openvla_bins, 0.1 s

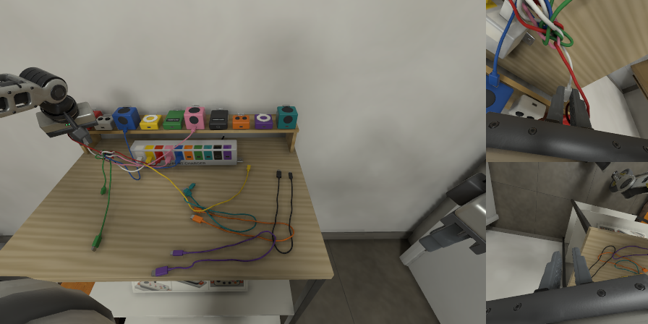R 300 119 330, -8 62 78, -90 30 -33, 19. L -471 -66 632, -23 46 86, -83 37 -42, 11. Base. Head 25 42. Camera 503, 0 -74 -67

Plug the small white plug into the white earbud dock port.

128 128 128 128 128 128 44 128 127 129 128 131 131 0 128 128 128 128 128
